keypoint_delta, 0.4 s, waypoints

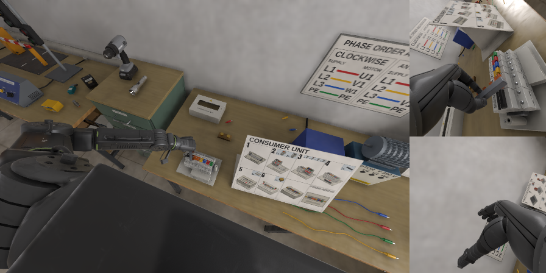R 501 22 154, -17 -7 98, 97 15 17, 81, tips 13 -10 103, 18 89 104, 3 89 105, -11 90 102, -24 88 86. L -66 658 334, 8 96 27, -99 10 -6, 2, tips 12 -27 104, 13 -46 105, 5 -38 53, -8 -36 47, -18 -35 43. Base. Head 22 58. Camera 1554, 0 85 53, 100 0 0

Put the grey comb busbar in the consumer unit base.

R500500500500500499500500499 L533498462493502488476500508t502486495i502514494m500500500r500500500l500500500 B500500500 E499500
